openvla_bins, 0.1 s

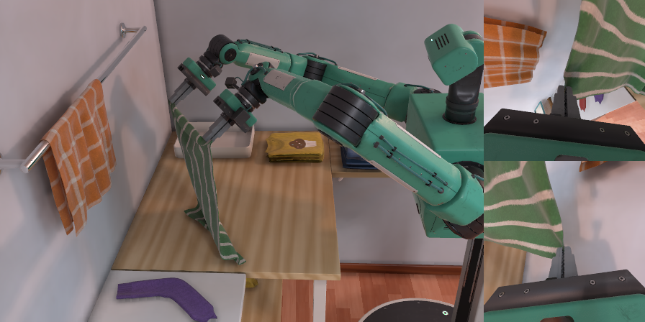R -200 -181 1550, -70 71 3, -58 -54 -61, 2. L -84 -59 1337, -71 71 3, 57 54 61, 2. Base. Camera 1807, -6 -86 -51

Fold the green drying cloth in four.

122 120 122 125 126 136 2 122 120 122 124 124 138 4 128 128 128
